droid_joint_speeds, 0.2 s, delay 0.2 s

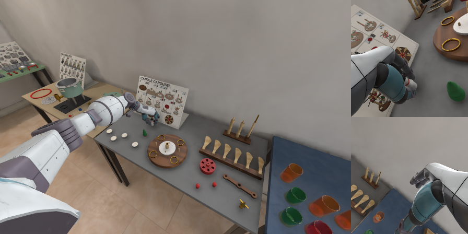R joints 1 113 15 120 91 -56 42, 560 -409 1332, 0 0 -100, 100 0 0, 119, tips 21 -14 152, 30 130 154, 6 130 155. L joints 56 44 -56 50 109 -55 -79, 778 427 817, 10 -6 -99, -50 86 -10, 17, tips 21 -39 153, 34 -76 154, 8 -77 153. Torso joints 568. Base. Head 18 42. Camera 108 26 1555, 71 23 -67, 31 -95 0

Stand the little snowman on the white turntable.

[0.00, 0.00, 0.00, 0.00, 0.00, 0.00, 0.00, 0.00, 0.000, 0.000, 0.000, 0.000, 0.000, 0.000, 0.000, 0.000, 0.000, 0.00, 0.01, 0.00, 0.02, -0.01, 0.00, 0.02, 0.98, 0.000, 0.000, 0.000, 0.000, 0.000, 0.000, 0.000, 0.000, 0.000, 0.000, 0.000, 0.000, 0.00, 0.00, 0.00]
